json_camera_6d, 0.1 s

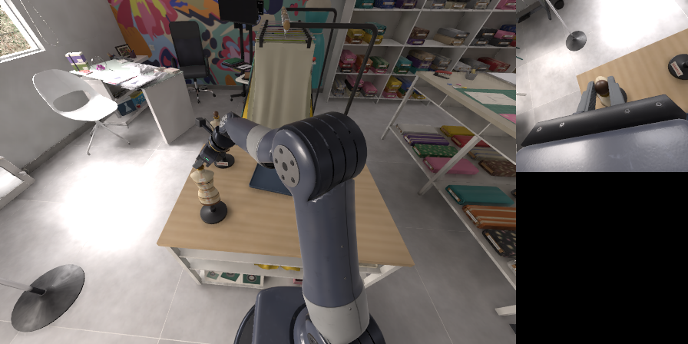R -218 -35 667, -67 42 61, 20 -69 69, 24. Base. Head 6 45. Camera 1534, 0 -70 -71
{"arm": {"position": [-0.218, -0.035, 0.667], "rotation": [-0.719, -0.583, -0.380, 0.198, -0.694, 0.692], "gripper": 0.024}, "base": [0.000, 0.000, 0.000], "head": [0.098, 0.794]}

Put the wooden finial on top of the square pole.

{"arm": {"position": [-0.218, -0.033, 0.668], "rotation": [-0.686, -0.662, -0.300, 0.351, -0.664, 0.660], "gripper": 0.000}, "base": [0.000, 0.000, 0.000], "head": [0.098, 0.794]}
